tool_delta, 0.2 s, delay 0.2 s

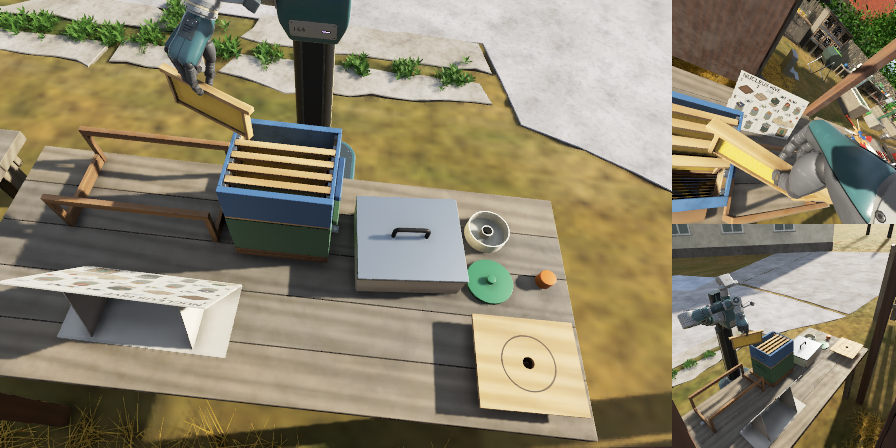R -246 612 673, -1 100 0, -51 -1 -86, 6, tips 15 32 124, 16 59 126, 7 45 62, -11 43 56, -22 42 51. Base. Camera 1052, 4 87 49, 100 -5 0

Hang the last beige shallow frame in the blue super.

R593450481500501467494t501511497i502488496m500500500r500500500l501499501 B500500500
